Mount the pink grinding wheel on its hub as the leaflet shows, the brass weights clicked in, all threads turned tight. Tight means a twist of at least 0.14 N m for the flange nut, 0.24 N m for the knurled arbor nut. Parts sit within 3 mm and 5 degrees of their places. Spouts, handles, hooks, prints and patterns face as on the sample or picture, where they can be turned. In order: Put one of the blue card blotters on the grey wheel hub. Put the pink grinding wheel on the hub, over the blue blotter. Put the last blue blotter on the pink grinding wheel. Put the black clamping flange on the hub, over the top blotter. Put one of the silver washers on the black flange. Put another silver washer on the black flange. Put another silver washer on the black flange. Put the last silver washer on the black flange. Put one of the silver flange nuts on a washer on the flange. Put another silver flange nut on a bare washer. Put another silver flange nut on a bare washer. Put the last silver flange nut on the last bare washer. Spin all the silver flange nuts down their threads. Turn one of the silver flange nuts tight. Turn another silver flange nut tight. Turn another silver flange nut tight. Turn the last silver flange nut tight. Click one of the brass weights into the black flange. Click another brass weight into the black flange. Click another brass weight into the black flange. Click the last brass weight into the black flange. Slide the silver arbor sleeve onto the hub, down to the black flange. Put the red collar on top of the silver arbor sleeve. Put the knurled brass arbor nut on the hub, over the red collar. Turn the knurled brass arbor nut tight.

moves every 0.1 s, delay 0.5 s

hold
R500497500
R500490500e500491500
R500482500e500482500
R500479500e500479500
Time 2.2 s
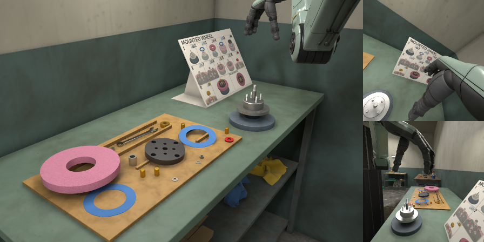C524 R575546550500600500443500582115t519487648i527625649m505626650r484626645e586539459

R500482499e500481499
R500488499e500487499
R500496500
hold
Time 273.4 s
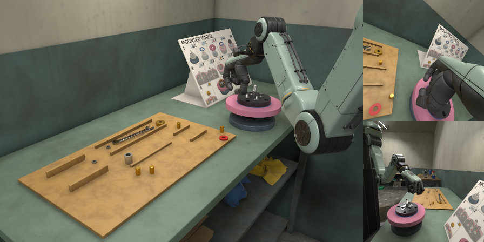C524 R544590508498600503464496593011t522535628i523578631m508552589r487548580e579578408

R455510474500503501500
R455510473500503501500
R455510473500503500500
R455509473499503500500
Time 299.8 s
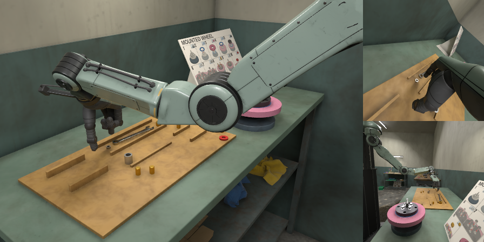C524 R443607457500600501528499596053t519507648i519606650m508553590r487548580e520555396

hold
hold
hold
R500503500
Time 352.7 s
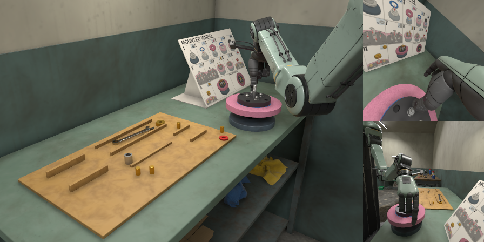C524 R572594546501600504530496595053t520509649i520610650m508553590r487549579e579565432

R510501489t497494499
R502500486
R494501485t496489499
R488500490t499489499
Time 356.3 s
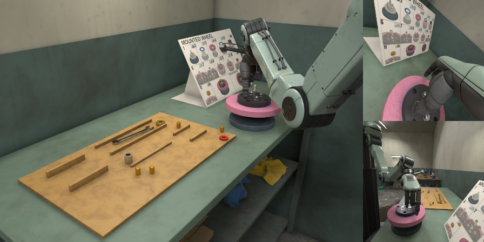C524 R562594535501600503529496596063t518498648i520610650m508553590r487549579e575569425

R505500513t497498500
R502500513t497500500
R505500512
R510500508t496502500
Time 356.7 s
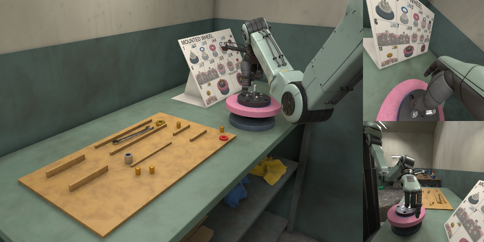C524 R565594539501600503529496596055t523507649i520610650m508553590r487549579e576567428

R513500502t495502500
R514500496
R512500491t489501499
R510501487t486498499
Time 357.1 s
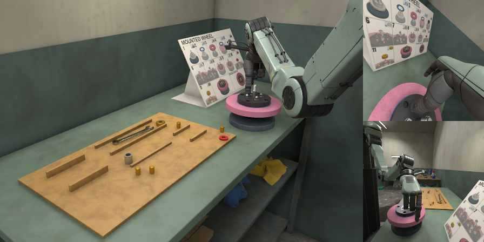C524 R567594544501600503529496596060t521502649i520610650m508553590r487549579e577565432

R509502486t491493498
R511502488t498493499
R512500494t503497500
R514501497t502496500
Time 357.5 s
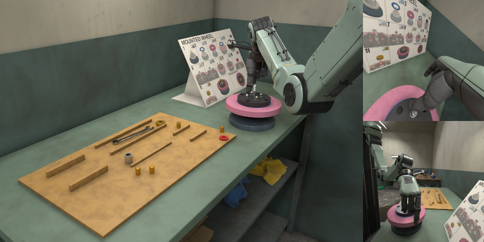C524 R571594546501600504530496595056t528506649i520610650m508553590r487549579e579564433

R513502494t500495500
R509501489t500494500
R501500486t499492500
R495501485t497489499
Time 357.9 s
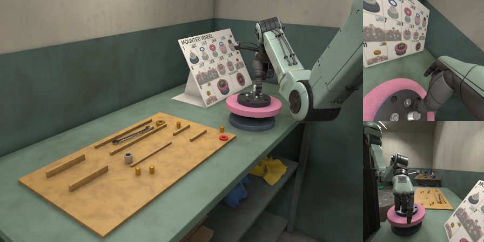C524 R576594541501600504529495595056t517506648i520610650m508553590r487549579e581567429

R489501490t500488499
R486501495t503492499
R494500494
R503500491t502502500
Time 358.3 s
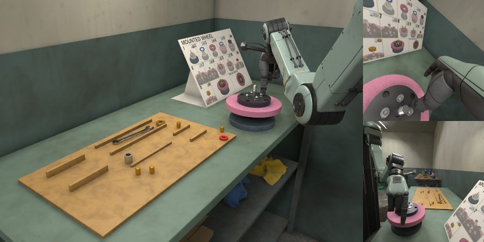C524 R580594540501600504529496595054t521508649i520610650m508553590r487549579e583569427

R505500493t501505500
R502499497t500505500
hold
Rt500502500
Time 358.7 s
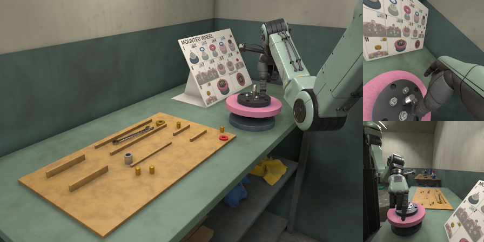C524 R577594535501600504529496596064t518497648i520610650m508553590r487549579e582571423

hold
hold
hold
R493500500
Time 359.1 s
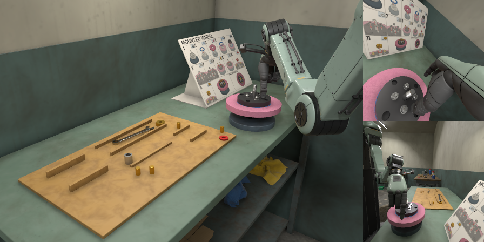C524 R578594532501600504529496596061t520501648i520610650m508553590r487549579e582572421

R487500499
R490500494
R496500489
R494501488t503495500
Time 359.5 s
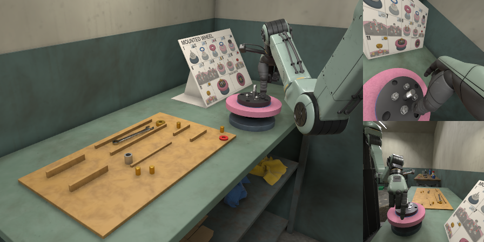C524 R578594532501600504529496596059t520503648i520610650m508553590r487549579e582572421

R490501491t504492500
R487501498t505494501
R486502504t507495501
R491501510t508499501
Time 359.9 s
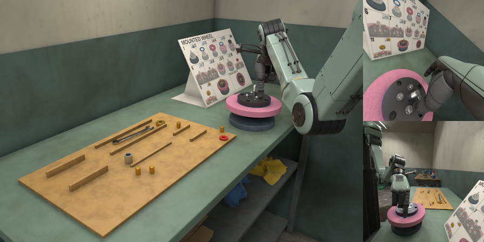C524 R575594532501600504529496596055t517507648i520610650m508553590r487549579e581572421

R496500513t505503501
R494499511t502504500
R489500508t499504500
R486500504t497503500
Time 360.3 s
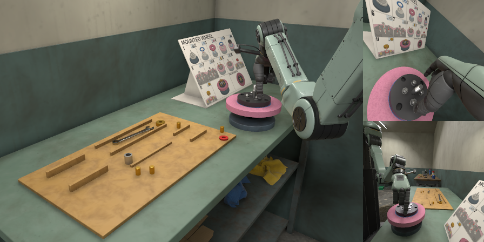C524 R572594528501600504529496596062t515500648i520610650m508553590r487549579e580573419

R486500502t499503500
R488500505t502504500
R491500510t503505500
R498500512t504507501
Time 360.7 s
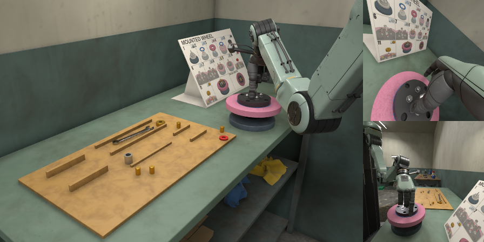C524 R568594533501600504529496596062t523500649i520610650m508553590r487549579e578571422

R505500512t503508501
R511501508t500507501
R513501504
R512500506t495502500
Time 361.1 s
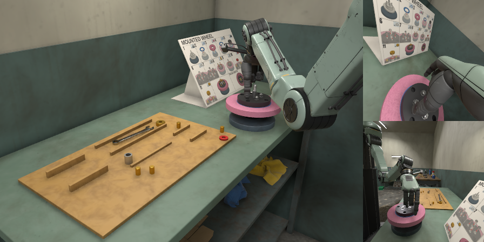C524 R563594534501600504529496596064t517498648i520610650m508553590r487549579e576570424

R510500511t495500500
R505500513t497498500
R502500513t498499500
R506500511t497501500
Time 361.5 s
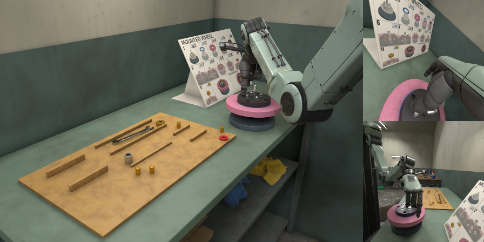C524 R564594539501600504529496596057t524505649i520610650m508553590r487549579e576567428

R510500508
R513500502t495502500
R514500497t493501499
R511500491t489501499
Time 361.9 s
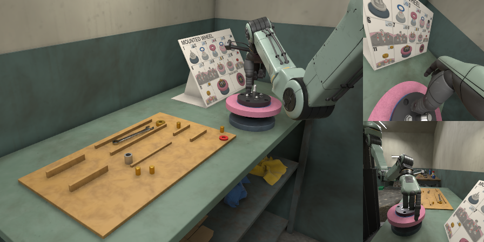C524 R567594543501600504529496596059t521502649i520610650m508553590r487549579e577565430

R509501487t486498499
R510502486t490493499
R511502488t495491499
R512500494t502497500
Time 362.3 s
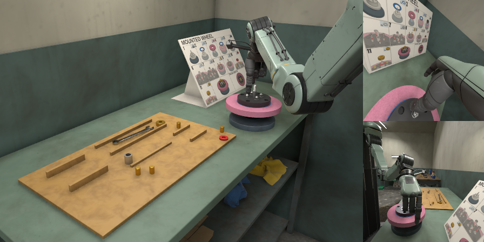C524 R570594546501600504530496595059t526503649i520610650m508553590r487549579e578564433

R514502496t502496500
R513501493t501495500
R509500489t500494500
R502501486t499492499
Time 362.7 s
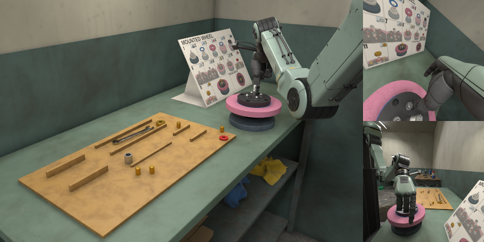C524 R574594542501600504530496595057t515505648i520610650m508553590r487549579e580567429

R495501485t497488499
R489501490t499487498
R486501495t503491499
R494501494
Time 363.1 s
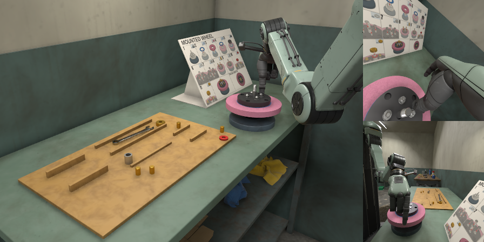C524 R579594541501600504529496596055t520507649i520610650m508553590r487549579e583568427

R503500491t502502500
R505500492t501505501
Rt500505501
Rt500504501
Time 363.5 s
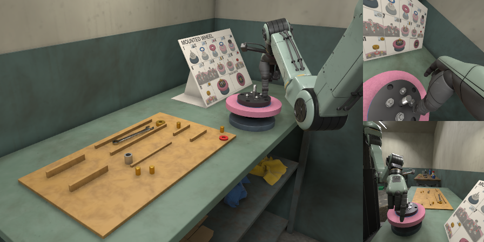C524 R579594535501600504529496596062t516499648i520610650m508553590r487549579e583571424

R499500501
hold
hold
hold
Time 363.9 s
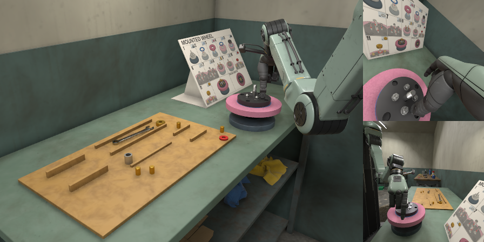C524 R578594533501600504529496596064t519498648i520610650m508553590r487549579e582572421

R493500500
R487500499
R490500494
R496500490
